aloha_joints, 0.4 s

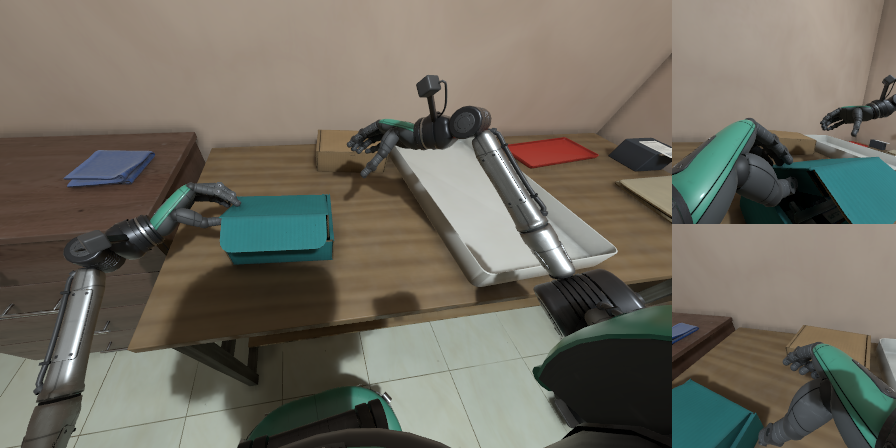R joints 35 43 -9 106 70 -65 37, 572 -194 991, 7 70 -71, 100 -3 7, 90, tips 15 -6 124, 21 99 125, 4 99 125, -13 100 121, -27 96 107. L joints 17 18 0 100 99 -58 -22, 521 94 936, 1 -92 -39, -81 23 -55, 18, tips 13 -27 125, 20 -57 126, 5 -62 124, -12 -68 121, -28 -61 109. Torso joints 224. Base. Head -14 40. Camera 145 -22 1272, 64 -19 -75, -24 -97 4
[0.299, 0.318, -0.006, 1.742, 1.725, -1.021, -0.379, 0.19, 0.013, -0.027, 0.125, 0.020, -0.057, 0.126, 0.005, -0.062, 0.124, -0.012, -0.068, 0.121, -0.028, -0.061, 0.109, 0.607, 0.753, -0.154, 1.853, 1.221, -1.135, 0.645, 0.93, 0.015, -0.006, 0.124, 0.021, 0.099, 0.125, 0.004, 0.099, 0.125, -0.013, 0.100, 0.121, -0.027, 0.096, 0.107, 0.224, 0.000, 0.000, 0.000, -0.249, 0.700]

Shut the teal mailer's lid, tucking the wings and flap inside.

[0.406, 0.418, -0.036, 1.691, 1.684, -1.077, -0.133, 0.50, 0.015, -0.016, 0.124, 0.021, -0.077, 0.126, 0.004, -0.079, 0.125, -0.012, -0.084, 0.121, -0.028, -0.079, 0.109, 0.789, 0.709, -0.235, 1.642, 1.420, -1.278, 0.271, 0.94, 0.015, -0.006, 0.124, 0.021, 0.099, 0.125, 0.004, 0.099, 0.125, -0.013, 0.100, 0.122, -0.028, 0.099, 0.105, 0.224, 0.000, 0.000, 0.000, -0.252, 0.699]
